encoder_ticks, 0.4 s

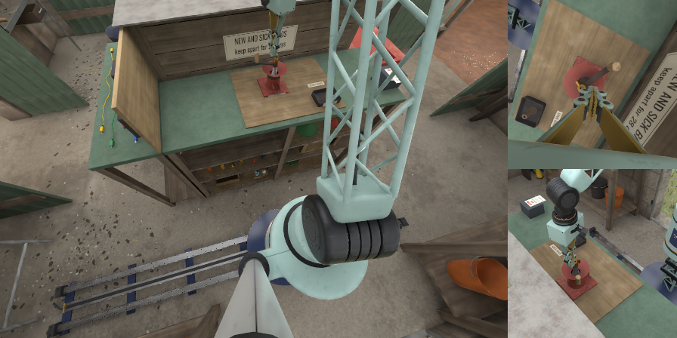R joints 8 40 90 0 51 64, 855 -123 191, -2 0 -100, 95 31 -2, 0. Torso joints 157. Camera 39 195 703, 40 -11 -91, -26 -97 0
2144,2499,3075,2047,2629,2774,0,157

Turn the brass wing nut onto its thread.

2175,2464,3150,2049,2578,2550,0,157
